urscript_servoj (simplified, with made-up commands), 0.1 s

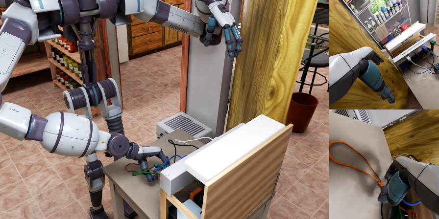R joints 74 41 -111 104 35 -11 -18, 564 4 29, 56 18 -81, -24 97 5, 16, tips 24 33 134, 26 83 135, 9 55 93. L joints 41 58 -5 135 61 -106 42, 499 335 481, 0 0 -100, -100 0 0, 119, tips 21 13 152, 30 -130 154, 6 -130 154. Torso joints 569. Camera 1244 -489 873, -68 51 -53, 60 80 0
right: servoj([1.2881, 0.7192, -1.9335, 1.8205, 0.6033, -0.1879, -0.3074])
right: rq_move(221)
right: set_thumb([0.024, 0.033, 0.134])
right: set_index([0.026, 0.083, 0.135])
right: set_middle([0.009, 0.055, 0.093])
left: servoj([0.7167, 1.0179, -0.0947, 2.3554, 1.0714, -1.8575, 0.7256])
left: rq_move(0)
left: set_thumb([0.021, 0.013, 0.152])
left: set_index([0.030, -0.130, 0.154])
left: set_middle([0.006, -0.130, 0.154])
set_torso([0.569])

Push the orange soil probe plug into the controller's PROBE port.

right: servoj([1.2881, 0.7143, -1.9353, 1.8125, 0.6047, -0.1837, -0.3078])
right: rq_move(227)
right: set_thumb([0.024, 0.036, 0.134])
right: set_index([0.026, 0.079, 0.135])
